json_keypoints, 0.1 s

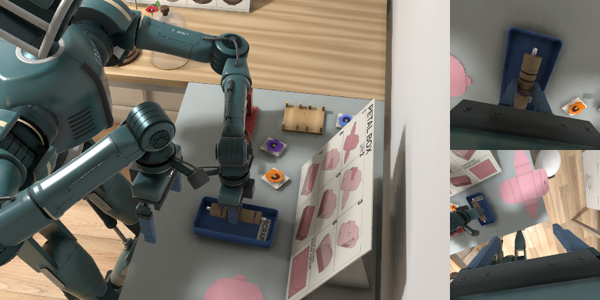R 407 -273 367, 0 0 -100, 0 -100 0, 110. L 453 -8 54, 2 1 -100, -6 100 0, 29. Base. Camera 765 -936 1305, -23 65 -73, 95 31 -3
{"right": {"points": [407.4, -273.5, 487.1, 407.4, -208.5, 367.1, 407.4, -338.5, 367.1]}, "left": {"points": [451.1, -8.4, 173.9, 451.6, 16.9, 54.1, 454.6, -32.2, 53.8]}, "base": [0.0, 0.0, 0.000]}

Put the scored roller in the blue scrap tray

{"right": {"points": [407.2, -273.5, 487.1, 407.2, -208.5, 367.1, 407.2, -338.5, 367.1]}, "left": {"points": [450.5, -8.3, 154.1, 450.9, 12.9, 34.1, 453.4, -28.9, 34.1]}, "base": [-0.1, 0.0, 0.000]}
